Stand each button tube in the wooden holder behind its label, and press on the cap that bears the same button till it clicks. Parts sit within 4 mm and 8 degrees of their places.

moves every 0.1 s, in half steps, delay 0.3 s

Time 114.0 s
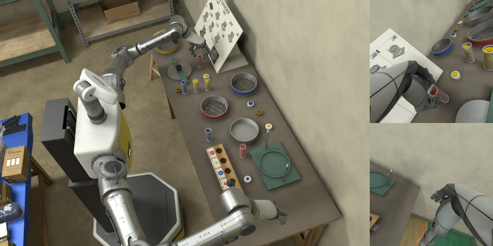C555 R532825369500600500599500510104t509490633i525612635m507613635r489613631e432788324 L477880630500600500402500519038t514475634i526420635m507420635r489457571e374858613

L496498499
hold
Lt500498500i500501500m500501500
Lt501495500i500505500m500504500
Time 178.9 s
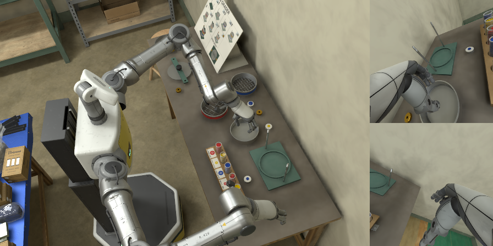C555 R532824369500600500599500510104t509490633i525612635m507613635r489613631e432789324 L534878506499600500415500552047t513481634i526418635m507417635r489456571e457801585

L583520523501510498500
L560528516501506498500
L534532510501504498500
L513528504
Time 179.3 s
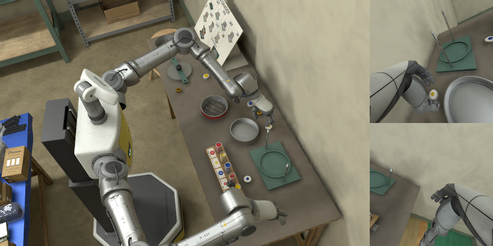C555 R532825369500600500599500510104t509490633i525612635m507613635r489613631e432788324 L556882514499600499420500560047t513481634i526418635m507417635r489456571e465803575

L502514501
hold
hold
hold
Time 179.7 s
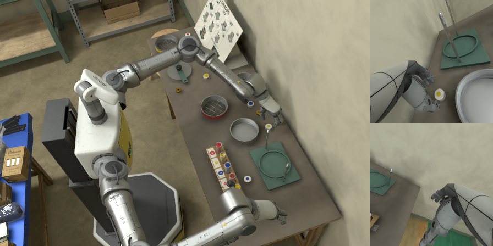C555 R532825369500600500599500510104t509490633i525612635m507613635r489613631e432788324 L561887515500600500421500562047t513481634i526418635m507417635r489456571e467809571

L496514499
L494528498t500498500i500502500m500501501
L496532501t501495500i500505500m500504501
L498528501t501492500i500509500m500508500e506516487
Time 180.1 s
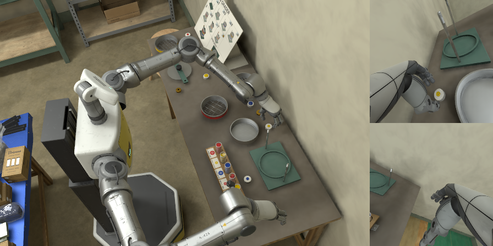C555 R532825369500600500599500510104t509490633i525612635m507613635r489613631e432788324 L561889515500600500421500561047t513481634i526418635m507417635r489456571e467809570

L496524501t502490500i500510500m500510500
L496516501t502489500i500510500m500511500
L496508501t501495500i500505500m500505500
Lt500495499i499503499m499503499
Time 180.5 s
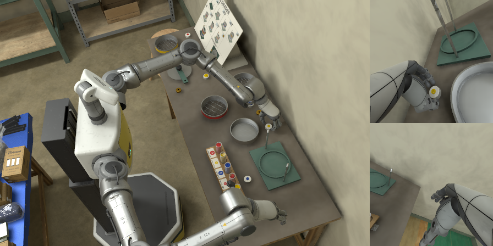C555 R532825369500600500599500510104t509490633i525612635m507613635r489613631e432789324 L561895515500600500421500561032t515474634i526426636m507425635r489456571e468813569

Lt502480494i498509497m499509496r500500498
Lt504466487i498516494m499516493r500500497
Lt504463484i498519493m499518492r500500497
Lt504463484i497521493m499519492r500500497
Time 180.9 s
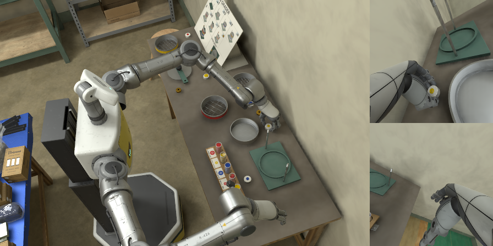C555 R532825369500600500599500510104t509490633i525612635m507613635r489613631e432789324 L561896515500600500421500561026t515471634i525429635m506428635r489456571e468813569

Lt504464485r500500497
Lt504464485r500500497
L498500501t504464485r500500497
Lt504464484r500499497
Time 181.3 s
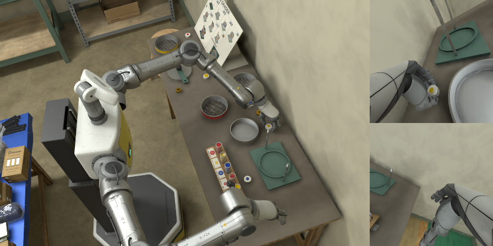C555 R532825369500600500599500510104t509490633i525612635m507613635r489613631e432789324 L561896515500600500421500561023t515469634i526430635m505429635r489456567e468813569

L498498501t503463484m501518492r500499497
L496484501t503463484r500499497
L494466500t503464485r500499498
L485448495502496501500t503464485
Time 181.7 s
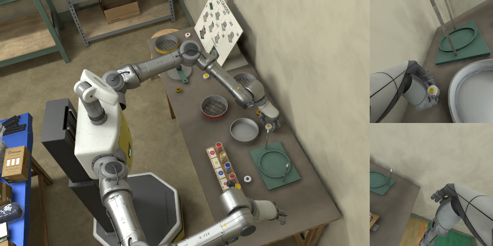C555 R532825369500600500599500510104t509490633i525612635m507613635r489613631e432789324 L561896515500600500421500561023t515469634i526430635m505429635r489456563e468813569

L472436487502492501500t503463484r500498499
L451436475500490500500t503463484
L431442466500486500500t503463484
L418456460500482500500t503463484
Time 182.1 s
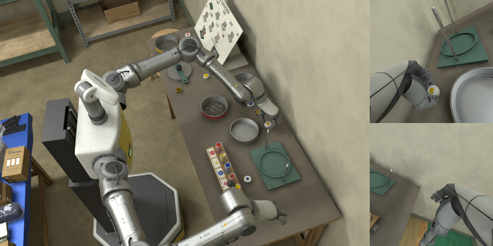C555 R532825369500600500599500510104t509490633i525612635m507613635r489613631e432789324 L558887513500600501419500559023t515470634i526430635m507429635r489454561e466806572

L411470454500480500500t503463484
L413476449498480501500t503463484
L414478445498480501500t503463484
L417480441499480502500t503463484e507496490
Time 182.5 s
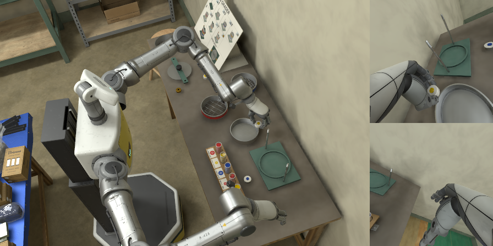C555 R532825369500600500599500510104t509490633i525612635m507613635r489613631e432789324 L541876504501600501412500548023t515470634i526430635m507429635r489453560e461799579

L419480436501482502500t503463484e516488476
L423478431501482502500t503463484
L428478428499480502500t502464484
L432480427499480502500t502464484
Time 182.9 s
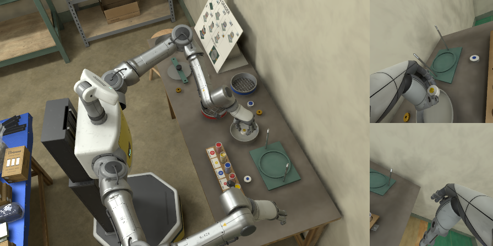C555 R532825369500600500599500510104t509490633i525612635m507613635r489613631e432788324 L524872491501600500406501534023t515470634i526430635m507429635r489453560e462798579

L436482428501482502500t502463484
L444488437502484501500t502463484e532488430
L455494449502486501500t502463484
L467504463t502464484
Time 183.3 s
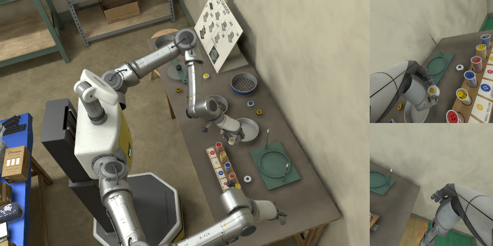C555 R532825369500600500599500510104t509490633i525612635m507613635r489613631e432789324 L509867475500600500402501520023t515470634i526430635m507429635r489453560e468797567

L479510479t502464484
L488508492t502464484
L494502498t502464485
Lt502464485
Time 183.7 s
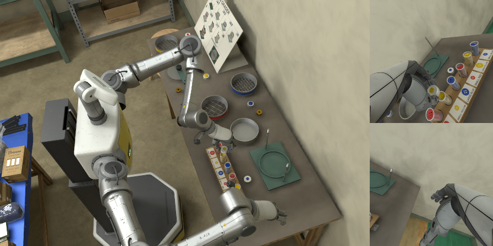C555 R532825369500600500599500510104t509490633i525612635m507613635r489613631e432788324 L502868466500600501401500513023t515470633i526430635m507429635r489453560e472797558

Lt502464485
L498500501t502464485
L498510501t502464485
L498520501500498500500t502464485
L497522503t502464485
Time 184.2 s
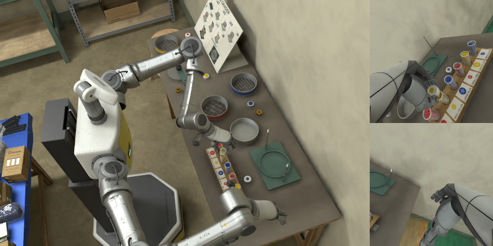C555 R532825369500600500599500510104t509490633i525612635m507613635r489613631e432788324 L501868466500600501401500514023t515470633i526430635m507429635r489453560e472798557

L497520503t502464485
L498518501t502464485
L498518501t502464485
L498520501t502464485
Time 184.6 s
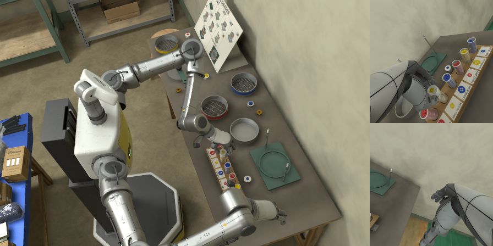C555 R532825369500600500599500510104t509490633i525612635m507613635r489613631e432788324 L501873466500600501401500513023t515470633i526430635m507429635r489453560e473801557

L498520501t501464485
L497516503t501464485
L497512503t501464485
L499500504t501464485e500496500
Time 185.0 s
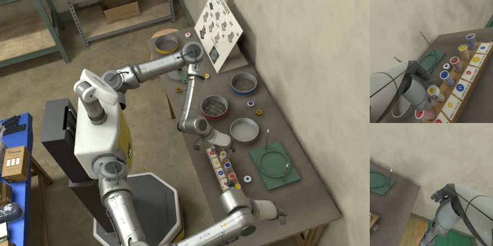C555 R532825369500600500599500510104t509490633i525612635m507613635r489613631e432788324 L501877466500600501401500513023t515470633i526430635m507429635r489453560e473805556

L499488502t501464485m499517493e499484502
L498474501t501463485e498478499
L496466501t501464485m499518492e498474499
L495476503t501464485
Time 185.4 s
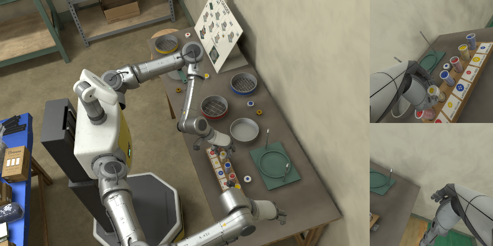C555 R532825369500600500599500510104t509490633i525612635m507613635r489613631e432789324 L502876466500600501401500513023t515470633i526430635m507429635r489453560e473803556

Lt501464485
Lt501464485
Lt501464485
L498500501t501464485
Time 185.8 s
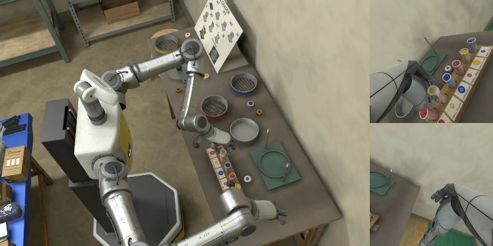C555 R532824369500600500599500510104t509490633i525612635m507613635r489613631e432788324 L501872466500600501401500513023t515470633i526430635m506429635r489453560e473800557

L496510501t501464485
L498520501t501464485
L498520501t500464485
L497514503t500472490i498516495m500514495
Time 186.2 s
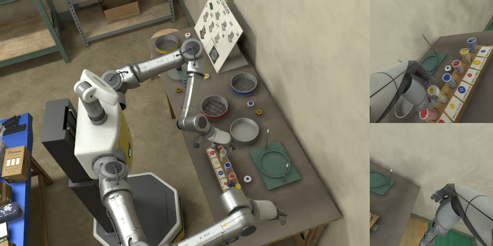C555 R532825369500600500599500510104t509490633i525612635m507613635r489613631e432788324 L501873466500600501401500513023t515470633i526430635m506429635r489453560e473801556

L497506503t500490498i499505499m500505499
Lt500501500i500499500m500499500
hold
Li500499500
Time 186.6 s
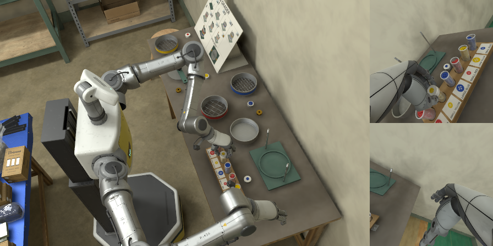C555 R532825369500600500599500510104t509490633i525612635m507613635r489613631e432788324 L501876466500600501401500513024t515470634i527430636m506429635r489453560e473803556

Lt500500499i500499500m500499500
Lt500502500i499497500m500497500
Lt500503500i499496500m500496500
L498496501
L499484504t499505500i500495500m500495500r500502504
